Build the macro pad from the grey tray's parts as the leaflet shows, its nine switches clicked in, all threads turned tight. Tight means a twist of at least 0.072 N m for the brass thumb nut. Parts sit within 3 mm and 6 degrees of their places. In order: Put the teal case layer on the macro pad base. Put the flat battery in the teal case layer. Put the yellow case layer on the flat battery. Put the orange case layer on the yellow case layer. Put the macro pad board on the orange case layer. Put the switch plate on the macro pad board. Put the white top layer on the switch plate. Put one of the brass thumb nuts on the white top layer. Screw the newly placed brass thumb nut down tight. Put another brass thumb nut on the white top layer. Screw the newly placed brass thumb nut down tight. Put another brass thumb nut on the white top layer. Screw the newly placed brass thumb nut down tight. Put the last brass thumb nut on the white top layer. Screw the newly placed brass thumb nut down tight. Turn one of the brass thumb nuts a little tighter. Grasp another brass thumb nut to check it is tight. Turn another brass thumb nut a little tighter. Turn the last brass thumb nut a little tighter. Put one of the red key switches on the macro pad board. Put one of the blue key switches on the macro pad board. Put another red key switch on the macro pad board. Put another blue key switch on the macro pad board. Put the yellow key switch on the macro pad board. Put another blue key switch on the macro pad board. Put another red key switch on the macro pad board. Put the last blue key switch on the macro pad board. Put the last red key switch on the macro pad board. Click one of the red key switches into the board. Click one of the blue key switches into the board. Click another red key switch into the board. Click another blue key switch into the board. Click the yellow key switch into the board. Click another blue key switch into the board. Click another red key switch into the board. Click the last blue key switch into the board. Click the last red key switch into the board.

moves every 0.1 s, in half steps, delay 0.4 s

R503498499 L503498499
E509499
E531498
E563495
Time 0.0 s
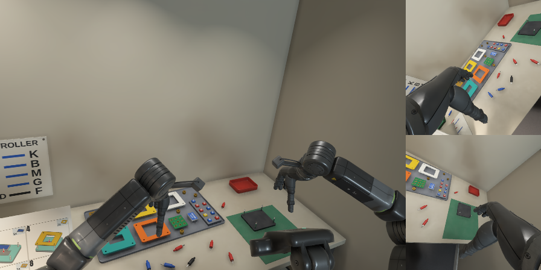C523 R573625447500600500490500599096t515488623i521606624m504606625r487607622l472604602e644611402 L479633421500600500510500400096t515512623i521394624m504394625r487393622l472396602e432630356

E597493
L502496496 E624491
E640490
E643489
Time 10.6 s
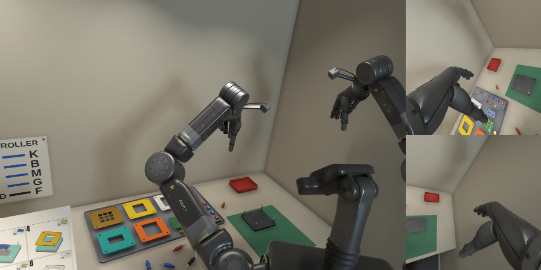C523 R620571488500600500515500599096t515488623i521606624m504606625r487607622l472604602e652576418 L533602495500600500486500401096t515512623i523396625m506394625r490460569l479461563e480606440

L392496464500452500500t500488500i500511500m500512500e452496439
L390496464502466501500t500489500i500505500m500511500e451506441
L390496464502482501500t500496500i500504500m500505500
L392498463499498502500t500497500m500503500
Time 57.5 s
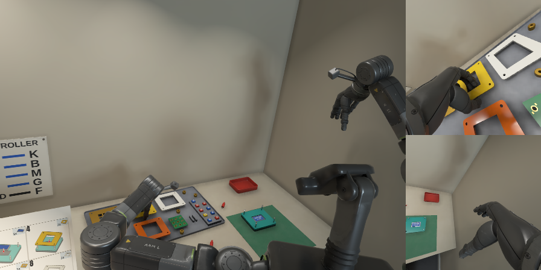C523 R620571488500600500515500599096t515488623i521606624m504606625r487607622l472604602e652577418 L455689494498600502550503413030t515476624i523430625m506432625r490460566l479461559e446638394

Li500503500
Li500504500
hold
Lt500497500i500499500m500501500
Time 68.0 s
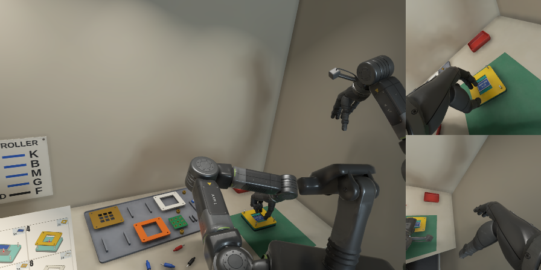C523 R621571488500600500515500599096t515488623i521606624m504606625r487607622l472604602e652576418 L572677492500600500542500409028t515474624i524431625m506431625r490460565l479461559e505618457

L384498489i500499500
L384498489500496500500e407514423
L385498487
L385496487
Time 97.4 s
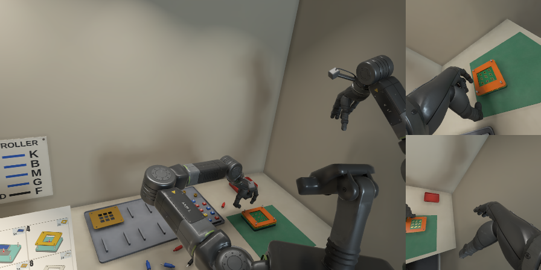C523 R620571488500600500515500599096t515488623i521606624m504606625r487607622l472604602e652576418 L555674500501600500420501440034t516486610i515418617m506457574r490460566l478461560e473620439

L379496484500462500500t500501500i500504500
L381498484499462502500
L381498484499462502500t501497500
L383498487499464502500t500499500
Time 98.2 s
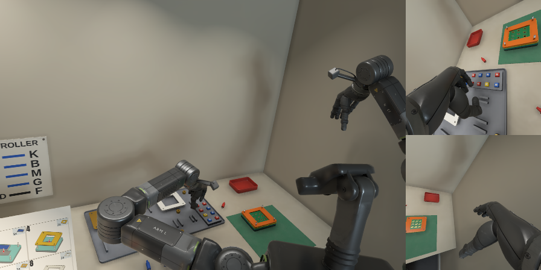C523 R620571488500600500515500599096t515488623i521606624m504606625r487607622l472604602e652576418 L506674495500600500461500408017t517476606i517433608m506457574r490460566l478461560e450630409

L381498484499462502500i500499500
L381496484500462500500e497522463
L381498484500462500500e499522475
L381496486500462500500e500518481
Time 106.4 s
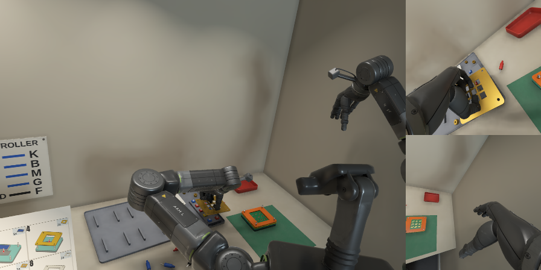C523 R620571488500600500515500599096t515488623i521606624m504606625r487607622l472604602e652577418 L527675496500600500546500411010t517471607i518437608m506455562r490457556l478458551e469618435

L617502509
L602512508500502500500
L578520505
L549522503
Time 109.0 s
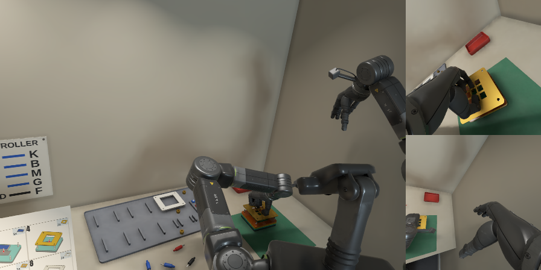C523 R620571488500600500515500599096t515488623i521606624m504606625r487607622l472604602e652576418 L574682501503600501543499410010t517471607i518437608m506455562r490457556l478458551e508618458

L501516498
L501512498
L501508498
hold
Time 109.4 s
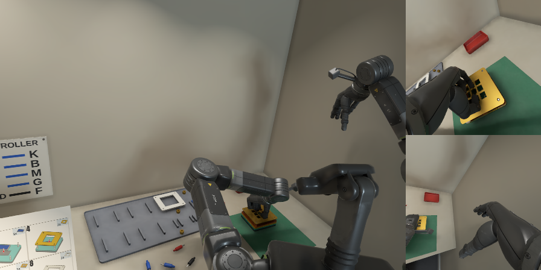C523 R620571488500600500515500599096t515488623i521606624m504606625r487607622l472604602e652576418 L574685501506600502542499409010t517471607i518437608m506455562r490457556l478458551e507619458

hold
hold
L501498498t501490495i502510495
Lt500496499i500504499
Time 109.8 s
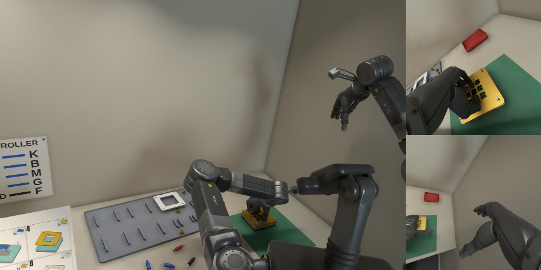C523 R620571488500600500515500599096t515488623i521606624m504606625r487607622l472604602e652576418 L574688501506600502542499409010t517471607i518437608m506455562r490457556l478458551e507621458

Lt500501500i500499500
Lt500502500
Lt500503500i500497500
Lt500502500i500496500m500501503r500501502l500501501
Li500497499m500501506r500503503l501503503
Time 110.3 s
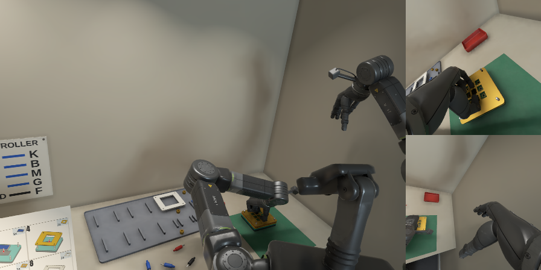C523 R620571488500600500515500599096t515488623i521606624m504606625r487607622l472604602e652576418 L574688501506600502542499409010t517471607i518437609m506455562r490457556l478458551e507621458

Lt500500499i500499499r500502506l501502505
Lm500501506
L499494497m500501505r500500503l500501503
L501488498m500500505r500500502l500500502
L501472498499500502500m500500503r500500502l500500502
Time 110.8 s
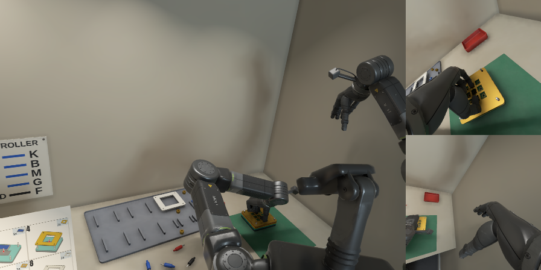C523 R620571488500600500515500599096t515488623i521606624m504606625r487607622l472604602e652576418 L574688501506600502542499409014t517473607i518433608m506456565r490459558l478460552e507621458

L501460498498500506500r500500502
L501454498497500510500r500500502l500500502
L503460499497500510500r500500502
L503472499498500508500
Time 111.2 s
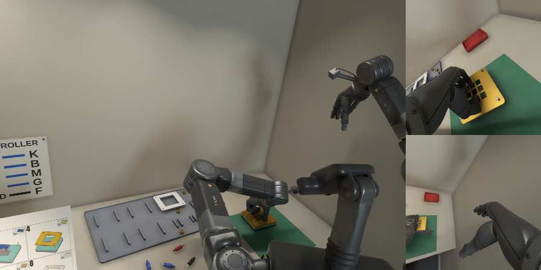C523 R620571488500600500515500599096t515488623i521606624m504606625r487607622l472604602e652576418 L574688501506600502542499409014t517473606i518433608m506457572r490460562l478461557e507621458

Ll501500501
hold
hold
hold
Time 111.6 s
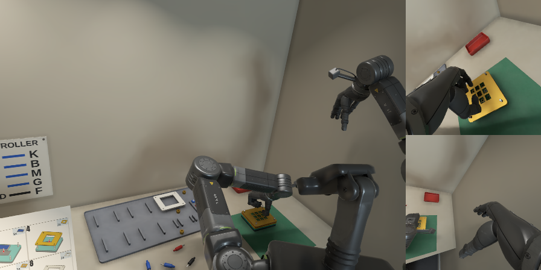C523 R620571488500600500515500599096t515488623i521606624m504606625r487607622l472604602e652576418 L574680501501600501542500409014t517473606i518433608m506457574r490460565l478461559e509617458

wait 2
Lt500500501i500499502m500500501
Lt501506509i499491511m499499512
Lt500520517i501477517m499488533
Lt499531516i504469514m499458547
Lt500532507i506473505m500445538
Lt498520500i503486499m501452517
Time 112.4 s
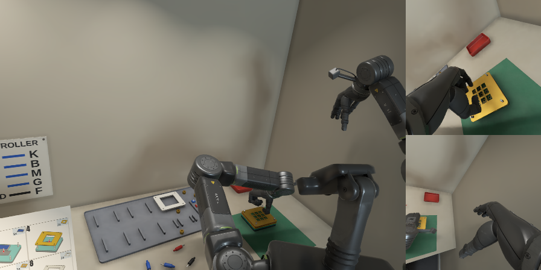C523 R620571488500600500515500599096t515488623i521606624m504606625r487607622l472604602e652576418 L574679501500600500542500409014t517473606i518433608m506457574r490460566l479461560e509616458

Li503495499m501473502
hold
hold
L489492503500504500500t499495501i501505500m500506499
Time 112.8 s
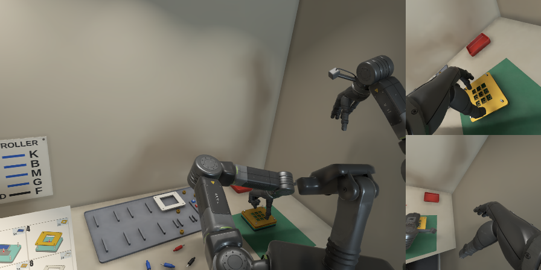C523 R620571488500600500515500599096t515488623i521606624m504606625r487607622l472604602e652576418 L574679501500600500542500409079t517503625i521399626m505421624r490460566l479461560e509616458

L475488507500512500500t499489501i500511500m500511499
L448484513500526500500t500488501i500510500m500512500e431494479
L423486518502538501500t500488500m500512500e408498467
L402490524503546499500t500488500i500507499m500513500e383506451
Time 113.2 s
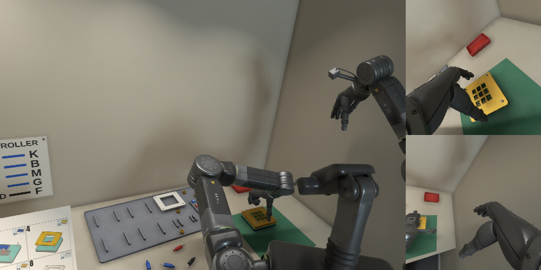C523 R620571488500600500515500599096t515488623i521606624m504606625r487607622l472604602e652576418 L574679501500600500542500409096t516512623i523396625m506394626r490460566l479461560e509616458

L393492528501552498500t500488500i500511500m500512500
L391498527500554500500t500488500i500511500m500512500
L391500527502554501500t500489500i500512500m500512500
L392498530502554501500t500490500i500512500m500510500
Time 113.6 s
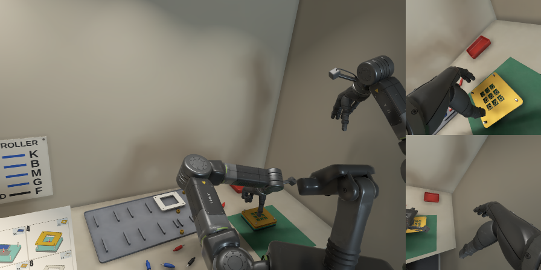C523 R621571488500600500515500599096t515488623i521606624m504606625r487607622l472604602e651577418 L565677504499600500528500404076t515499624i523408626m506408625r490460566l479461560e498615454

L391496529502556501500t500493500i500505500m500505500
L392496530502556501500t500498500i500504500m500502500
L393496528502556501500t500501500e462524461
L391498529502556501500t500495499i500505499m500504499r500500499l500500499e476522476
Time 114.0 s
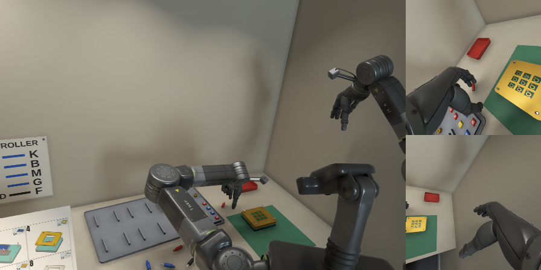C523 R620571488500600500515500599096t515488623i521606624m504606625r487607622l472604602e652576418 L544677510500600501492501400047t515484624i523421626m506424625r490460566l479461560e475620442

L392498530502556501500t500498500i500501500m500501500r500500501l499500500e490520491
L395498528500556500500t500493499i500503500m500503500r500500499l500500499
L399500528500554500500t500501500i500499500m500498500r500500501l500500501
L409512522503548499500m500499500l501500500
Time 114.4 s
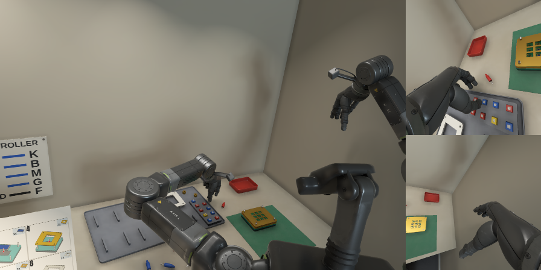C523 R620571488500600500515500599096t515488623i521606624m504606625r487607622l472604602e652576418 L522676516501600501456501410035t515479625i523429626m506429625r490460566l479461560e463626431

L425520519503540499500
L450522512502528501500
L473518506501516503500
L489510501501508503500
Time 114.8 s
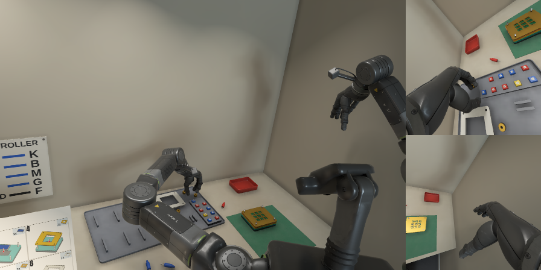C523 R620571488500600500515500599096t515488623i521606624m504606625r487607622l472604602e652576418 L500677522502600500426501432028t515474624i523431625m506431625r490460566l478461559e463630432

hold
hold
hold
hold
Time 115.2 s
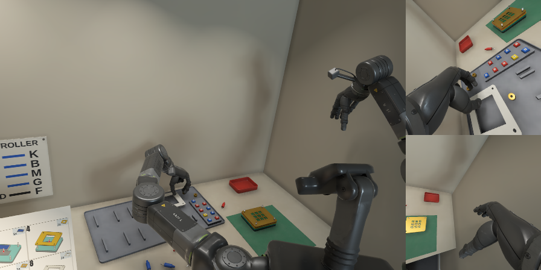C523 R620571488500600500515500599096t515488623i521606624m504606625r487607622l472604602e652576418 L489681525503600501414503449032t515477624i523430625m506430625r490460566l479461559e469634438

hold
hold
L503496497
hold
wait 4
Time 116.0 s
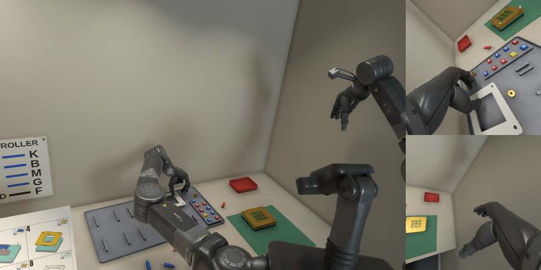C523 R620571488500600500515500599096t515488623i521606624m504606625r487607622l472604602e652576418 L489682525502600501413502450032t515477624i523430625m506430625r490460566l479461559e469634438

hold
L503506499
L503516497
L503524497
L503526497
L501522498
L501514496
L503506497500498500500
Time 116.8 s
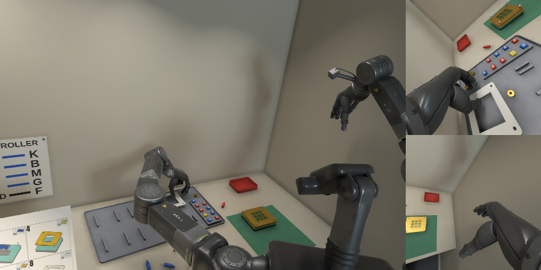C523 R620571488500600500515500599096t515488623i521606624m504606625r487607622l472604602e652576418 L489684525502600501413502450032t515477624i523430625m506430625r490460566l479461559e469635438

L503500497
hold
hold
Lt500496500i500504500m500504500
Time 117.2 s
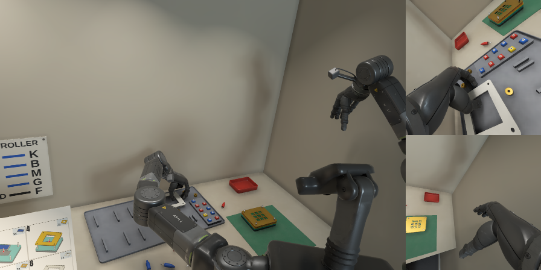C523 R620571488500600500515500599096t515488623i521606624m504606625r487607622l472604602e652576418 L489689525502600501413502450032t515477624i523430625m506430625r490460566l479461559e469637438

hold
Lt500496500i500504500m500504500
Lt500497500i500504500m500504500
Lt500497500i500504500m500504500
Lt500497500i500504500m500504500
Lt500501500i500499500m501500500
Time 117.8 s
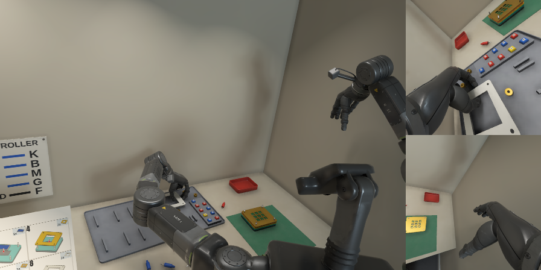C523 R620571488500600500515500599096t515488623i521606624m504606625r487607622l472604602e652576418 L489689525502600501414502449026t515474624i523433625m506433625r490460566l479461559e469637438

Lt500495499i500501499m500501499r500500499
Lt501490497i500504498m500503498r500500497l500500498
Lt501487497i499506499m500505498
Lm500506498r500500497l501500497
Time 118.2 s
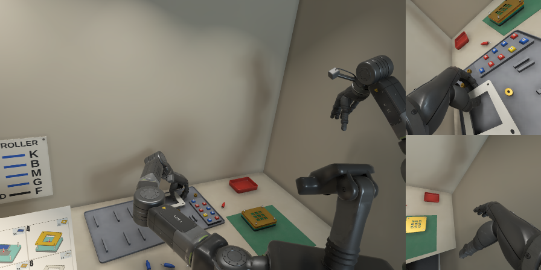C523 R620571488500600500515500599096t515488623i521606624m504606625r487607622l472604602e652576418 L489689525502600501414502449022t515473624i524436625m506436625r490460566l479461559e469637438

Li499506499r500500497
Lr500500497l501499497
Lr500500497
Lr500500497l500500498
L501496498r500500497l500500498
L501492498
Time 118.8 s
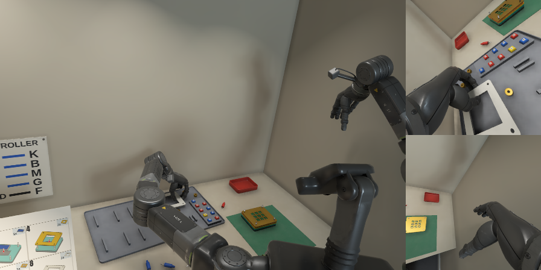C523 R620571488500600500515500599096t515488623i521606624m504606625r487607622l472604602e652576418 L489689525502600501414502449019t515470624i523437625m507437625r490460562l479461556e469637438

L503488499
L503480499r499499499l500499499e503488503
L503474497e503484505
L510462495
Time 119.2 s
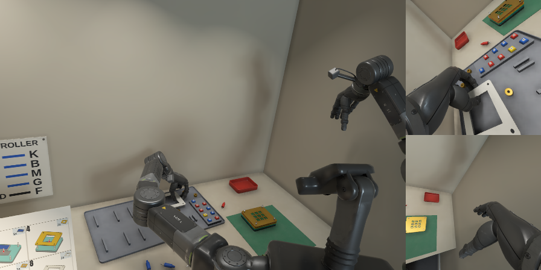C523 R620571488500600500515500599096t515488623i521606624m504606625r487607622l472604602e652576418 L489689525502600501414502449019t515470624i524437625m507437625r491460559l479460553e469637438

L523452493r500499499l500499499
L548448488500502500500
L572452483
L596464480500504500500t501488497r500498499
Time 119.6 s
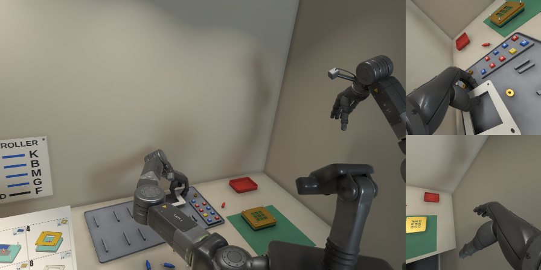C523 R620571488500600500515500599096t515488623i521606624m504606625r487607622l472604602e652577418 L489686525502600501414502449019t515471624i524437625m506437625r490460558l479459552e469635438

R503498497 L611480478e502488501
L621492475500504500500e507486504
L621496473e512488510
L621496473e518490516
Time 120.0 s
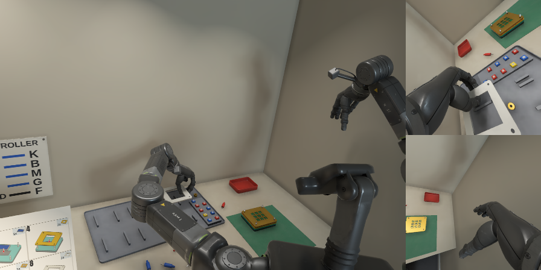C523 R620571488500600500515500599096t515488623i521606624m504606625r487607622l472604602e652576418 L497677523502600501413502450019t515471624i524437625m506437625r490459557l478458551e468632437

L619498474500502500500e525490522
L621496475501504498500e533488529
L621498475500504500500e539486531
L621496475502504501500e542486532
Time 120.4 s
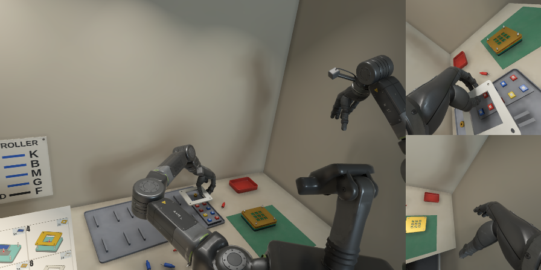C523 R620571488500600500515500599096t515488623i521606624m504606625r487607622l472604602e652576418 L520675519502600501412502452019t515470624i524437625m506437625r490457556l478458551e469629437

L621496473e551484537
L621498473500502500500e556484536
L619496474500502500500e560484535
L615500475500504500500e565486535
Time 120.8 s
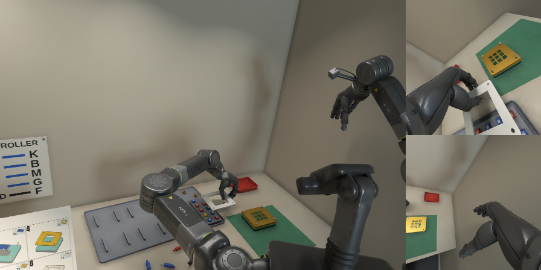C523 R620571488500600500515500599096t515488623i521606624m504606625r487607622l472604602e652576418 L543675514502600501411502454019t515470624i524437625m506437625r490457556l478458551e474627442

L603502477e562488530
L576504484e551496524
L550506488e533498514
L523504493
